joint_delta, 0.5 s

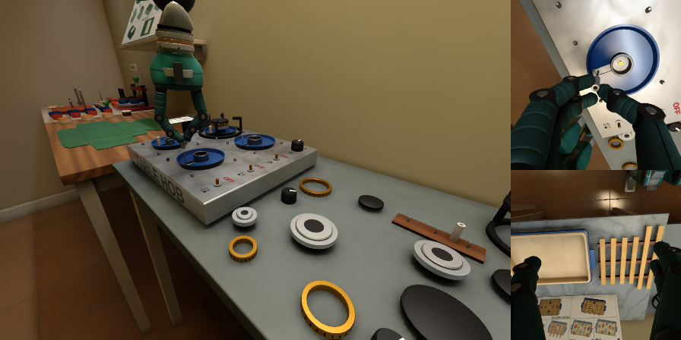R joints -15 89 56 125 -70 115 125, 238 -435 274, 0 0 -100, 0 100 0, 126, tips 0 -75 146, 12 74 147, -12 74 147. L joints 74 103 -75 114 -84 78 3, 353 460 126, -5 9 -99, 90 -42 -8, 0, tips 0 10 145, 12 -9 147, -12 -5 145. Torso joints 477. Base. Head 45 26. Camera 173 65 242, 63 64 -44, 71 -71 0

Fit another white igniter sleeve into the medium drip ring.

L486502495504496471500500t500496498i500507497m500499500 B500500500 E499500
